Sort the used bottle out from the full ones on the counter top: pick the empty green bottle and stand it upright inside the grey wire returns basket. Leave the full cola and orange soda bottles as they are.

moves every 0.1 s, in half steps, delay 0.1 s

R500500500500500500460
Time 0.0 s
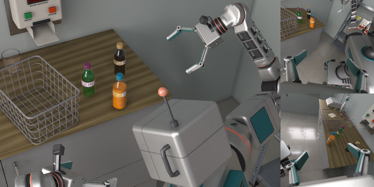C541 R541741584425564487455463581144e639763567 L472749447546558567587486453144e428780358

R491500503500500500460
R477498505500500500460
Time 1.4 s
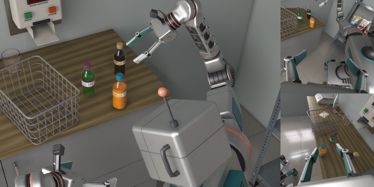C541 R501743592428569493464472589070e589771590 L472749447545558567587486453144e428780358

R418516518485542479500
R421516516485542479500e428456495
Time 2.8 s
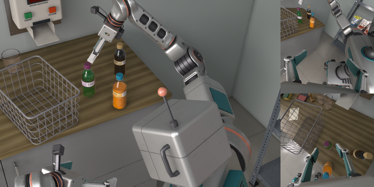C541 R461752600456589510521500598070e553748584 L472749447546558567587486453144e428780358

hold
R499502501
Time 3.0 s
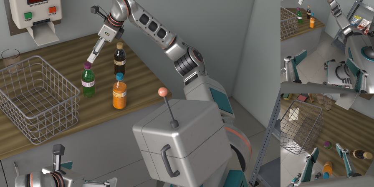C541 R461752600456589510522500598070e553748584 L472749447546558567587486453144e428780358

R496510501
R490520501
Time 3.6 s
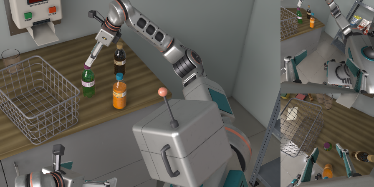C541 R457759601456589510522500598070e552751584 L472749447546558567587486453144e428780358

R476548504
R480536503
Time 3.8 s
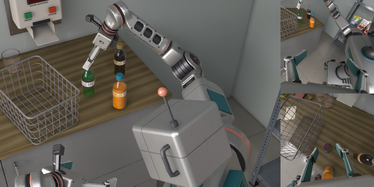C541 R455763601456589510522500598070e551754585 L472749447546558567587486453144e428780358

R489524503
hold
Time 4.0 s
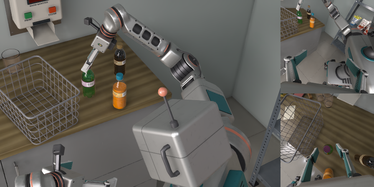C541 R454766601456589510522500598070e551756585 L472749447546558567587486453144e428780358

hold
hold
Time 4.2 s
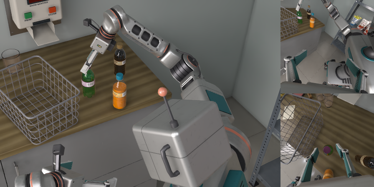C541 R453767601456589510522500598070e550757585 L472749447546558567587486453144e428780358

R500500500500500500460
R500500500500500500460
R500500500500500500460
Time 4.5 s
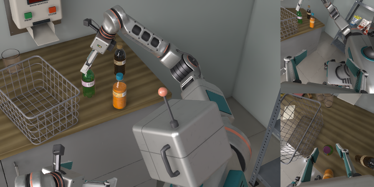C541 R453767601456589510522500598070e551757585 L472749447546558567587486453144e428780358

R500500500500500500460
R500500500500500500480
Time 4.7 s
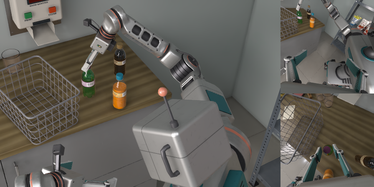C541 R453767601456589510522500598031e550757585 L472749447546558567587486453144e428780358

hold
R500498500
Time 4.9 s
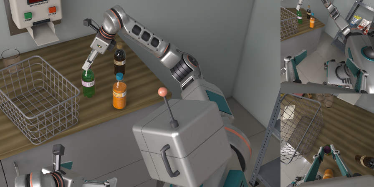C541 R453767601456589510522500598026e550757585 L472749447546558567587486453144e428780358

R501488499
R501474499
R501452496
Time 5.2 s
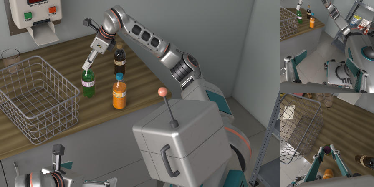C541 R453767601456589510522500598026e550757585 L472749447546558567587486453144e428780358

R503432494
R504408490500500503500
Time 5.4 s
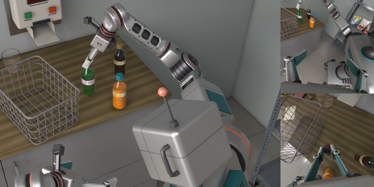C541 R453764601456589510522500598026e550755584 L472749447546558567587486453144e428780358

R504388487501502504500
R502374482503502509500
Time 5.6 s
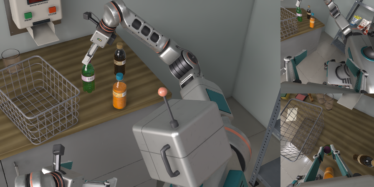C541 R454757601456589510522500598026e549750583 L472749447546558567587486453144e428780358

R495370474504502513500
R485372467504504513500
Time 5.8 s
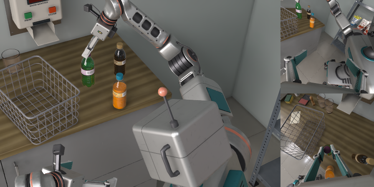C541 R454748599454588510522500597026e547744580 L472749447546558567587486453144e428780358

R474378456504504513500
R460390441503504509500
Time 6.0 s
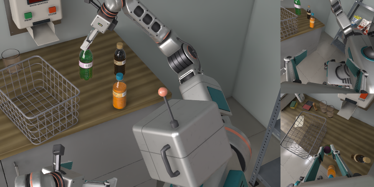C541 R453737597451586511523500597026e546738577 L472749447546558567587486453144e428780358

R447404428503504506500
R432426418501504504500
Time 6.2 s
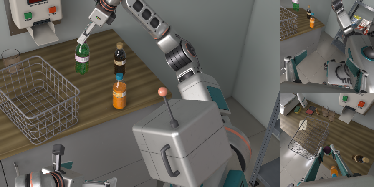C541 R450728593449585513524500597026e542732572 L472749447546558567587486453144e428780358

R421446410
R414468405501504501500
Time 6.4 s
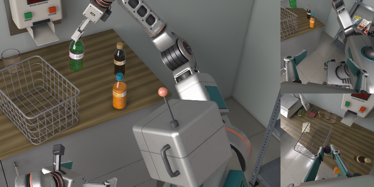C541 R446721587448584513525500597026e537726565 L472749447546558567587486453144e428780358

R410484404501504501500
R408498402501504501500
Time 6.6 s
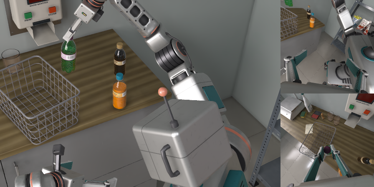C541 R441718581448584514525500597026e531723558 L472749447546558567587486453144e428780358

R408506402501504501500
R414516408
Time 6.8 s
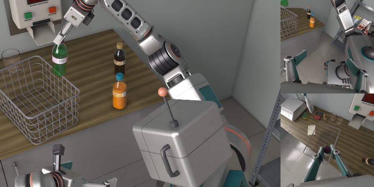C541 R432717572448584515527500596026e525721551 L472749447546558567587486453144e428780358

R422524420
R444530443
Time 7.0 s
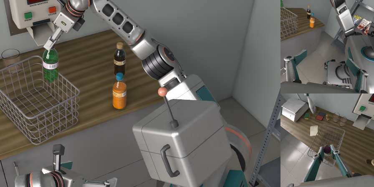C541 R425718564448584515528500596026e520720544 L472749447546558567587486453144e428780358

R464532465
R483522483
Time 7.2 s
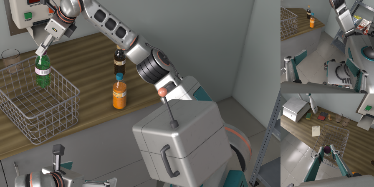C541 R419720558448584516528499596026e516721539 L472749447546558567587486453144e428780358

R493512493499500501500
hold
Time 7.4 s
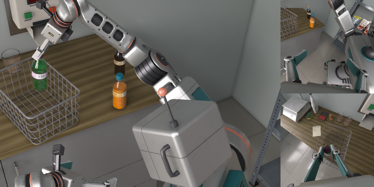C541 R417722557448584516528499596026e515722540 L472749447546558567587486453144e428780358

hold
hold
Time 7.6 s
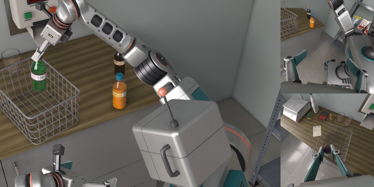C541 R417723556448584516528500596026e515723541 L472749447546558567587486453144e428780358

hold
R500500500
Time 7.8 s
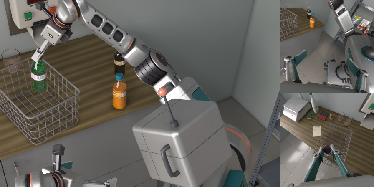C541 R417723556448584515528500596026e515723541 L472749447546558567587486453144e428780358

R500506500
R500518500
R500538500500500497500
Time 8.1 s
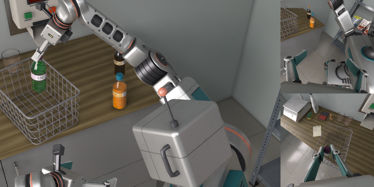C541 R417723556448584515528500596026e515723541 L472749447546558567587486453144e428780358

R500562500497500494500
R500586500497500491500
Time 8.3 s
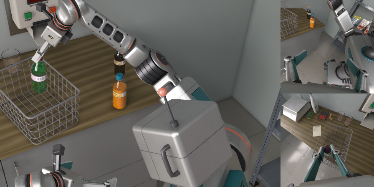C541 R417725556448584515528500596026e516725544 L472749447546558567587486453144e428780358

R500604500496500487500
R500618500496500487500
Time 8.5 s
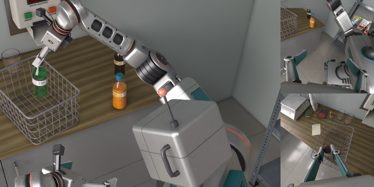C541 R417731556450585515529500596026e516728548 L472749447546558567587486453144e428780358

R500624500496500487500
R500618500496500490500
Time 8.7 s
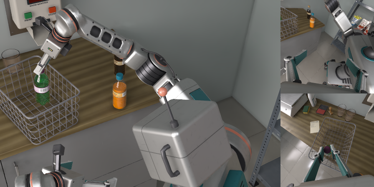C541 R417740556453587514529500596026e516733552 L472749447546558567587486453144e428780358

R501606501 L500500500
R501586499
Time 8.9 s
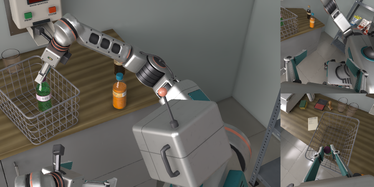C541 R417750556455588514529500596026e516738556 L472749447546558567587486453144e428780358

R501566499
R500550500
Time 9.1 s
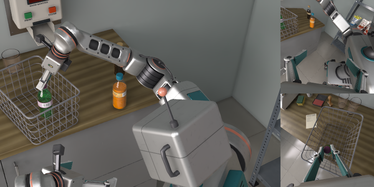C541 R417757556456589513529500596026e517743560 L472749447546558567587486453144e428780358

R500538500
R500528500
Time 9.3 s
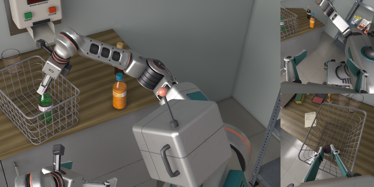C541 R417763556456589513529500596026e517746562 L472749447546558567587486453144e428780358

hold
hold
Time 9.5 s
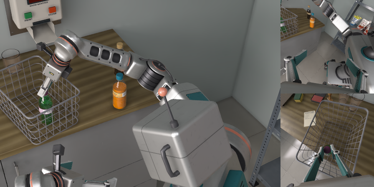C541 R417765556456589513529500596026e518748563 L472749447546558567587486453144e428780358

hold
hold
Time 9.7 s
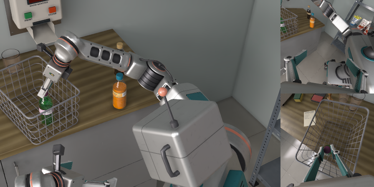C541 R417766556456589513529500596026e518748563 L472749447546558567587486453144e428780358

R500504500500500500540
R500504500500500500540
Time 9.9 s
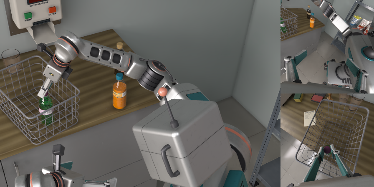C541 R417766556456589513529500596026e518748563 L472749447546558567587486453144e428780358

R500504500500500500540
R500498500500500500525
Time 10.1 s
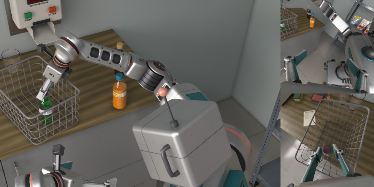C541 R417767556456589513529500596058e518749563 L472749447546558567587486453144e428780358

hold
hold
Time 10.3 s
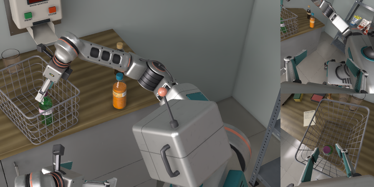C541 R417766556456589513529500596070e518749563 L472749447546558567587486453144e428780358

R500500500
R504490499
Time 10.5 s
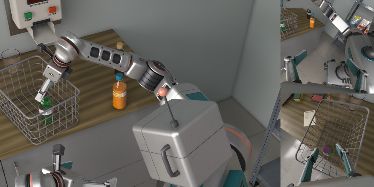C541 R417766556456589513529500596069e518749563 L472749447546558567587486453144e428780358

R511476497
R521456493
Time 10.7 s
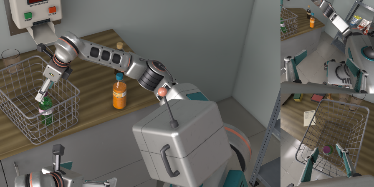C541 R417766556456589513529500596069e518748563 L472749447546558567587486453144e428780358

R531438492
R540418489
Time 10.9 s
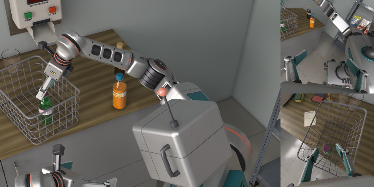C541 R419762555456589513529500596070e518747563 L472749447546558567587486453144e428780358

R545406487
R547404485
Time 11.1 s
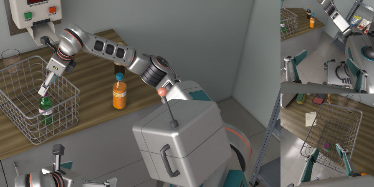C541 R422756555456589513529500596070e520743563 L472749447546558567587486453144e428780358

R543412487
R534432489
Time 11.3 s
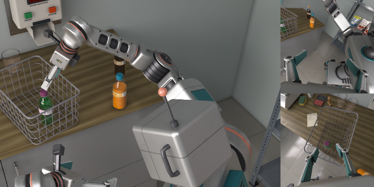C541 R426748553456589513529500596069e522738562 L472749447546558567587486453144e428780358

R526450492
hold
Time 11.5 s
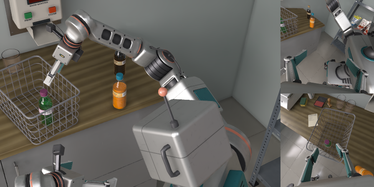C541 R428742553456589513529500596069e524734560 L472749447546558567587486453144e428780358

R507486499
hold
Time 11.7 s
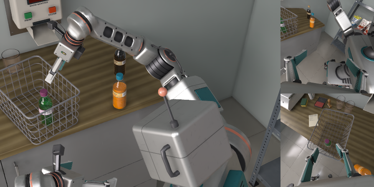C541 R430740552456589513529500596069e524731560 L472749447546558567587486453144e428780358

hold
hold
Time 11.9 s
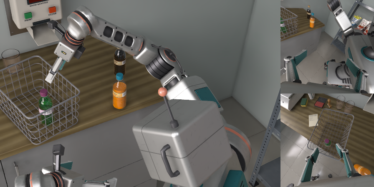C541 R430740552456589513529500596069e525731560 L472749447546558567587486453144e428780358

hold
hold
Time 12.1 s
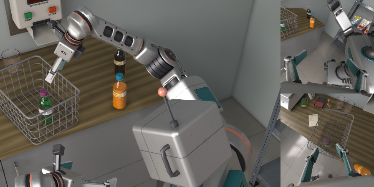C541 R430739552456589513529500596069e525731560 L472749447546558567587486453144e428780358

R500500500
hold
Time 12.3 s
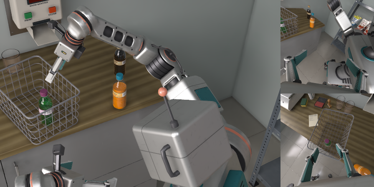C541 R430739552456589513529500596069e525731560 L472749447546558567587486453144e428780358

hold
hold
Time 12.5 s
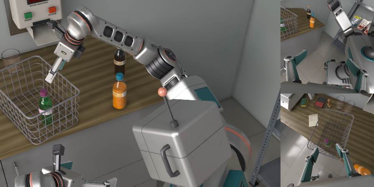C541 R430739552456589513529500596069e525731560 L472749447546558567587486453144e428780358

done
